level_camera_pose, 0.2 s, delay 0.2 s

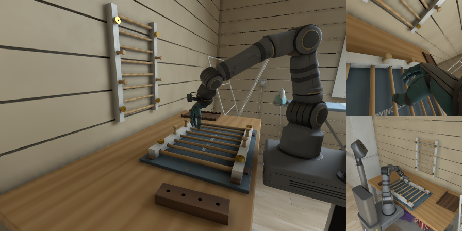R 99 215 686, 2 100 -7, -23 8 97, 38, tips 13 14 104, 20 65 105, 5 64 106. Base. Camera 309, 0 24 97, 100 0 0
R525554421502600493477508597038t500500500i500500500m500500500 B500500500

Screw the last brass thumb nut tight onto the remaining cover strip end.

R508554413509599495413511549038
